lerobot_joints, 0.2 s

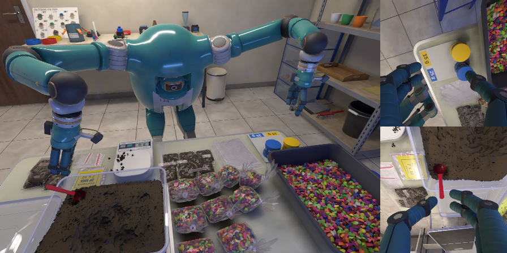R joints 118 80 -77 95 85 -104 47, 557 -372 184, -3 -35 -94, 99 -11 0, 20, tips 0 -19 145, 12 18 147, -12 18 146. L joints 94 113 -57 112 -73 85 3, 444 433 196, 2 0 -100, 92 -40 2, 74, tips 0 46 146, 12 -45 147, -12 -45 147. Torso joints 270. Base. Camera 1019 -131 576, -80 19 -56, 24 97 -1
{"right_j1.pos": 118.4, "right_j2.pos": 80.0, "right_j3.pos": -77.3, "right_j4.pos": 94.9, "right_j5.pos": 85.2, "right_j6.pos": -104.0, "right_j7.pos": 46.6, "right_grip.pos": 16, "right_thumb_x.pos": 0.0, "right_thumb_y.pos": -19.0, "right_thumb_z.pos": 145.4, "right_index_x.pos": 11.5, "right_index_y.pos": 17.8, "right_index_z.pos": 146.7, "right_middle_x.pos": -11.5, "right_middle_y.pos": 17.8, "right_middle_z.pos": 146.4, "left_j1.pos": 93.8, "left_j2.pos": 113.0, "left_j3.pos": -56.5, "left_j4.pos": 111.7, "left_j5.pos": -73.2, "left_j6.pos": 85.4, "left_j7.pos": 2.7, "left_grip.pos": 58, "left_thumb_x.pos": 0.0, "left_thumb_y.pos": 45.9, "left_thumb_z.pos": 145.6, "left_index_x.pos": 11.5, "left_index_y.pos": -44.9, "left_index_z.pos": 146.6, "left_middle_x.pos": -11.5, "left_middle_y.pos": -45.0, "left_middle_z.pos": 146.7, "t1.pos": 270.4, "forward.pos": 0.0, "left.pos": 0.0, "turn_left.pos": 0.0}

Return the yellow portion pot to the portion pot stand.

{"done": true}
